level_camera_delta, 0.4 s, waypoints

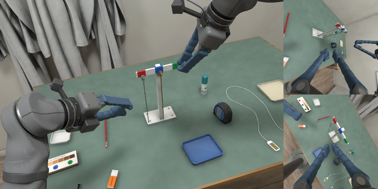R 83 371 554, -39 88 27, 10 -25 96, 8. L -92 426 457, 58 53 61, 68 -73 -1, 14. Camera 687, -6 64 76, 100 10 0

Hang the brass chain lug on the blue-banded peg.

done
